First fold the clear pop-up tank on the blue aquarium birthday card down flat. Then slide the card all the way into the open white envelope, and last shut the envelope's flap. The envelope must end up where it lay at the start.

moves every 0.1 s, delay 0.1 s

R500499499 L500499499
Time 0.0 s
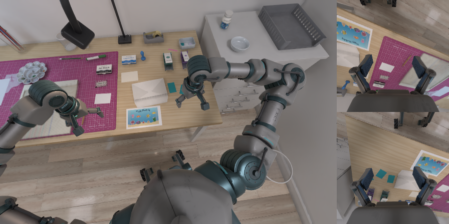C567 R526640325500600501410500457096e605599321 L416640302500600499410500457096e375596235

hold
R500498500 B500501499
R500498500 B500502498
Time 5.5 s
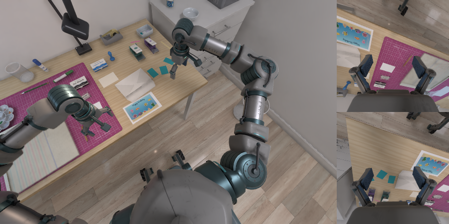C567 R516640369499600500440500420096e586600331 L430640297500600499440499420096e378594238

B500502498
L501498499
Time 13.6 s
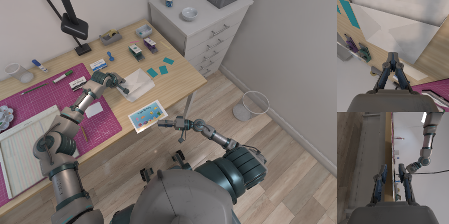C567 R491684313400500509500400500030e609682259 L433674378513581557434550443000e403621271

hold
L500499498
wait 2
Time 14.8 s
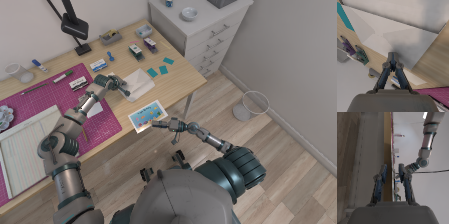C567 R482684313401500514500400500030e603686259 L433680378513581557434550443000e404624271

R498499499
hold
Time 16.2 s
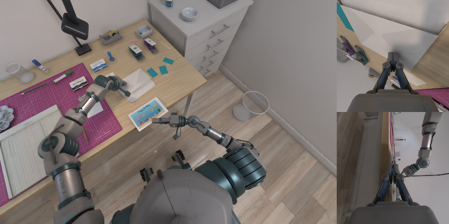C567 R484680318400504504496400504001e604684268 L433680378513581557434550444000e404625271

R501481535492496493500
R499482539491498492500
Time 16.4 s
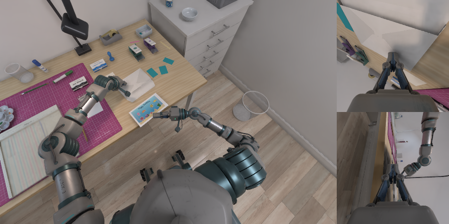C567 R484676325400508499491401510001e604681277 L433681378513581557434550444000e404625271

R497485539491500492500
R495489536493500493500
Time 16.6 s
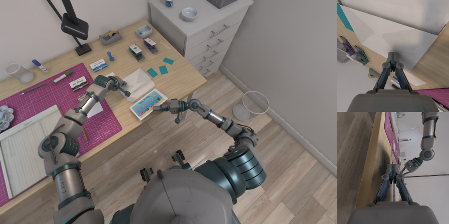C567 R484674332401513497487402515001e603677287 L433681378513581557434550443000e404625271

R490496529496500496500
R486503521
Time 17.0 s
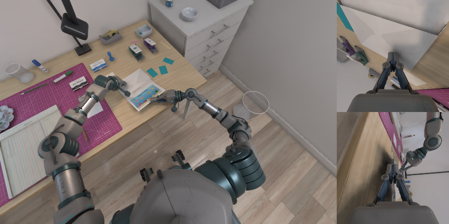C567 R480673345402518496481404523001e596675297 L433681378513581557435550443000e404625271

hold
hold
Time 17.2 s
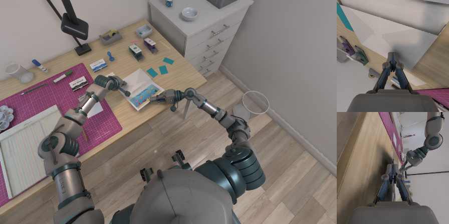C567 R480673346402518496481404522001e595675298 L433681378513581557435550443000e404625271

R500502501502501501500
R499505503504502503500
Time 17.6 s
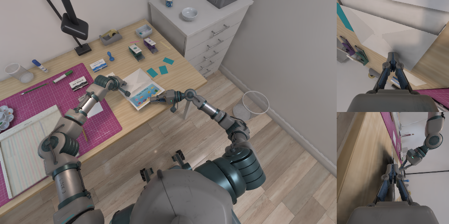C567 R480674347401516498484403519001e594676296 L433681378513581557434550444000e404625271

R492501506
R493499506500500500525
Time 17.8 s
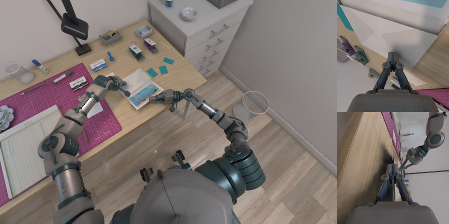C567 R478675348401516498484403519001e592677297 L433681378513581557434550444000e404625271

R496499504
hold
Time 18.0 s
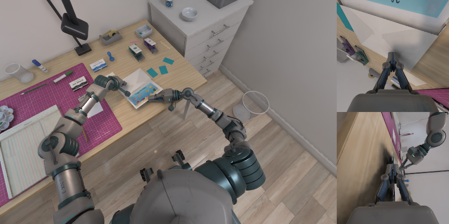C567 R477675350401516498484403519008e591677298 L433681378513581557434550444000e404625271

hold
R500498500500500499500
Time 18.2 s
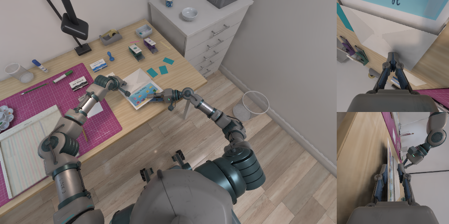C567 R477675350401516498484403519026e590677298 L433681378513581557434550444000e404625271

R498499502495500495500
R496500503490500491500
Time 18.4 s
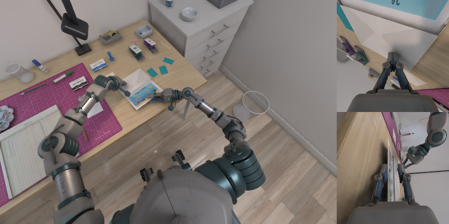C567 R477675350401517498483404520026e590677298 L433681378513581557434550444000e404625271

R496500504489500489500
R496500504489500489500
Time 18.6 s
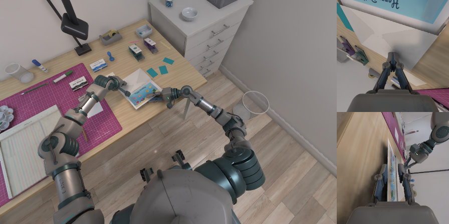C567 R476675351402522497478406527026e590675301 L433681378513581557434550444000e404625271

R496500504488500489500
R496501504488500489500
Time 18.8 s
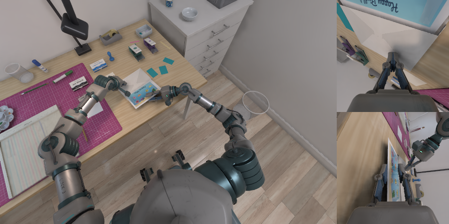C567 R475676352405531494469412537026e589671305 L433681378513581557434550444000e404625271

R496500505488500488500
R497499503489500489500
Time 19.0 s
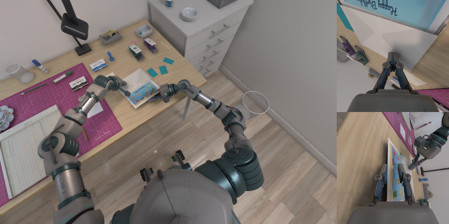C567 R474676353408538490462419545026e588669309 L433681378513581557434550444000e404625271

R502499497494500494500
R507498491498500498500
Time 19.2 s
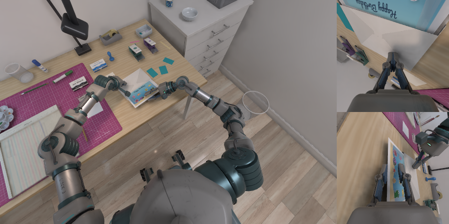C567 R474676354411543487457426551026e586666313 L433681378513581557435550444000e404625270

R509497488
R508497488501499499474
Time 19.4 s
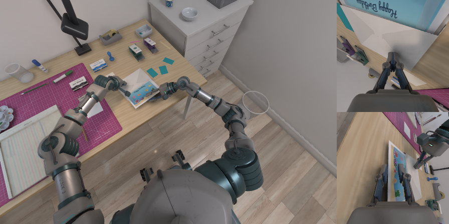C567 R476676352411544487456426551026e588665312 L433681378513581557434550444000e404625270

R505498492504494495500
R502498496507489492500
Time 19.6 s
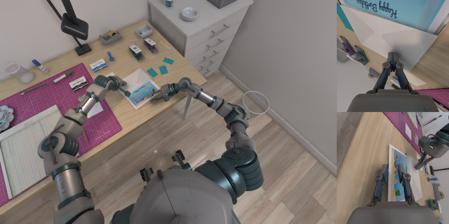C567 R477676349412545486454426550021e590665311 L433680378513581557434550444000e404625271

R500498498508487490500
R500498498508486489500
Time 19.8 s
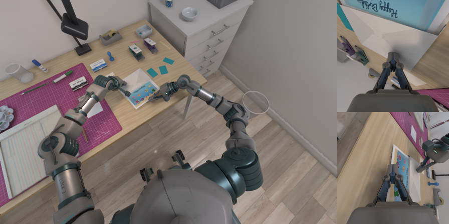C567 R478676349417552481445427541000e589663314 L433681378513581557434550444000e404625270

R500498498509486489500
R500498498509486489500
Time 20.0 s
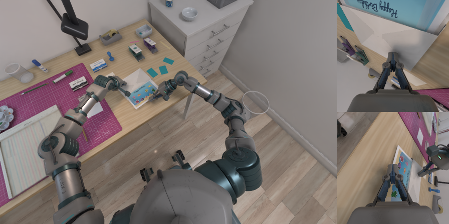C567 R478676348424560476436430530000e586660317 L433681378513581557434550444000e404625270

R501498498508486489500
R500498498509486489500
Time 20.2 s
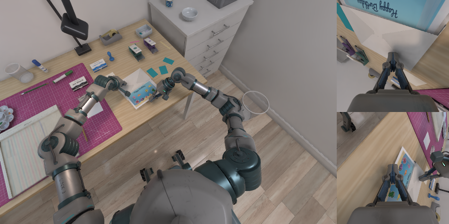C567 R478676348429566474429433522000e582657320 L433681378513581557434550444000e404625270

R500498498509486489500
R500499498509487488500
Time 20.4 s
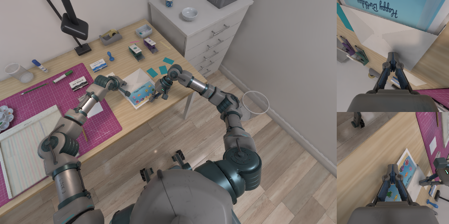C567 R478675348440575471421439507000e579654323 L433681378513581557435550444000e404625270

R501499498509487489500
R501499498508486489500
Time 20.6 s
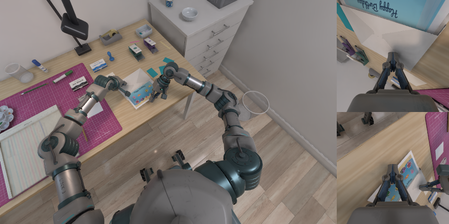C567 R478676347450581470416446495000e575651326 L433681378513581557435550444000e404625270

R500500498508486489500
R500500497509487489500
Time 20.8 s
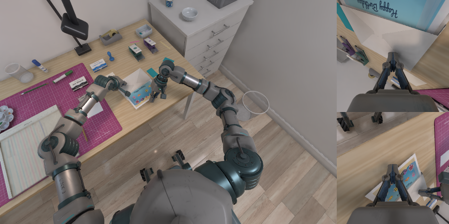C567 R478676347460587470413454483000e571648328 L433681378513581557435550444000e404625270

R500500497509487489500
R500500497509486489500
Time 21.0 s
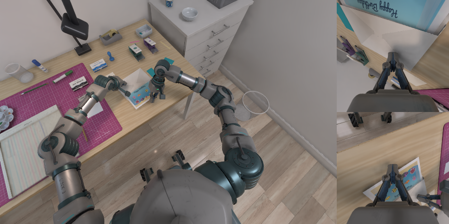C567 R478676347470592473412463471000e567646330 L433681378513581557435550444000e404625270

R500500497509486489500
R500501497509487489500
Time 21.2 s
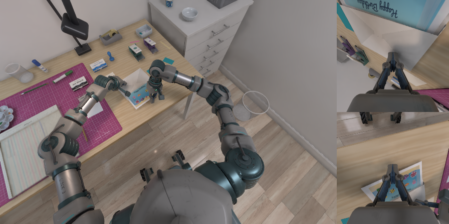C567 R479676346481595476413472460000e563643331 L433681378513581557435550444000e404625270

R500501498509487489500
R500501498508486489500e483480506
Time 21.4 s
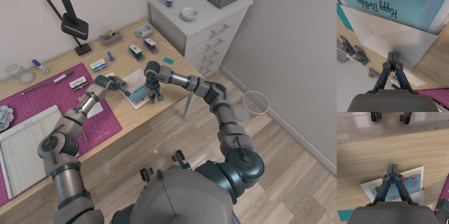C567 R479677346491598481415483450000e559641332 L433681378513581557435550444000e404625270

R500501498507487490500e485476506
R500502499506490492500e487480504 L500502498
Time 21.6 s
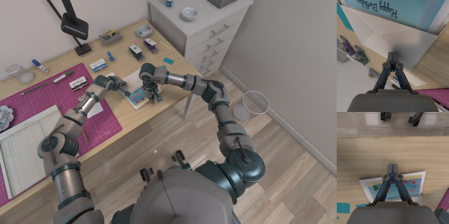C567 R479677345501599486420493440000e556637333 L433680378513581557435550444000e404624270

R499504499504494496500
R498506501
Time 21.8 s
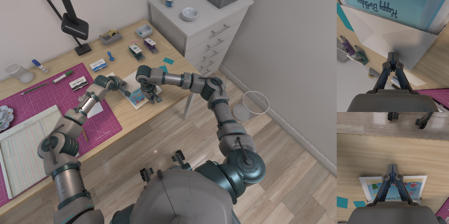C567 R479678345506599490423498436000e554632334 L433680378513581557435550444000e404625270

R496505504
R493503507
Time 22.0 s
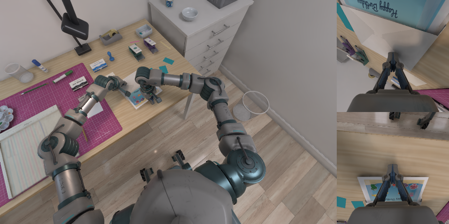C567 R478680346507599491425500434000e553632334 L433680378513581557435550444000e404625270

R490501509
R488501512
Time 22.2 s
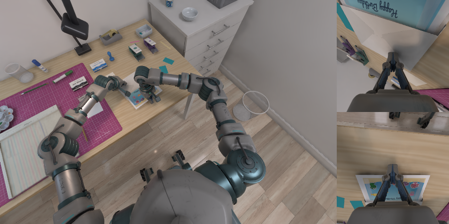C567 R476680348507599491425500434000e551632334 L433680378513581557435550444000e404625270

R488501513
R488502513
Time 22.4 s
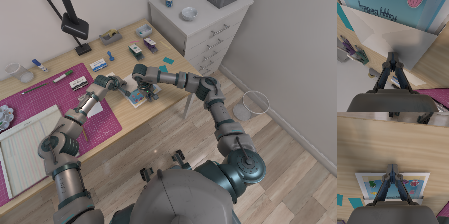C567 R474680350507599491425500434000e548631334 L433680378513581557435550444000e404625271

R491502510
R494502506
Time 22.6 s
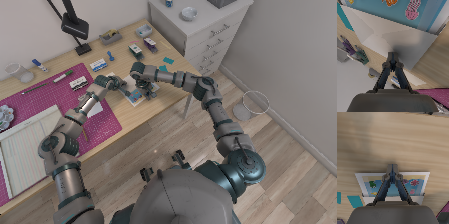C567 R471680354508599491425500434000e544631334 L433680378513581557435550444000e404625271

R497502503
hold
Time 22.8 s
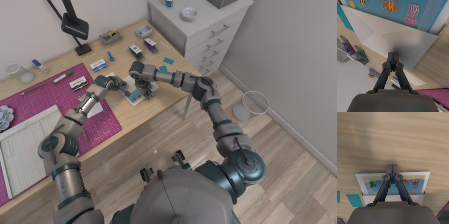C567 R471680355508599491425500434000e543630334 L433680378513581557435550444000e404625271

hold
R497501505
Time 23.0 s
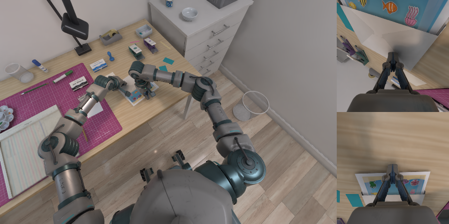C567 R471680355508599491425500434000e542630334 L433680378513581557435550444000e404625271

R494500511
R493499513
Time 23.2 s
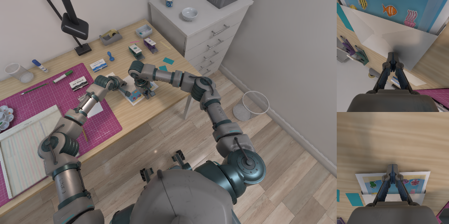C567 R470680356507599491425500434000e542630334 L433680378513581557435550444000e404625271

R493498512
R496493506
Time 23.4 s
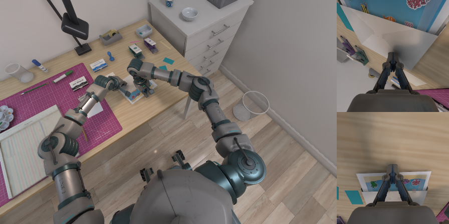C567 R468680359507599491425500434000e539629333 L433680378513581557435550444000e404625270

R499489502
R496492504501500500500
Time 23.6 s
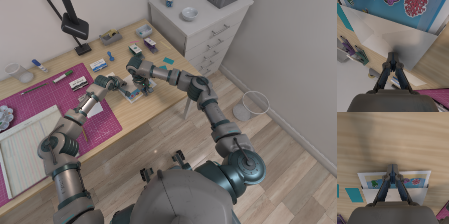C567 R468679360507599491425500434000e538628332 L433680378513581557435550444000e404625270

R492497508
R493502507
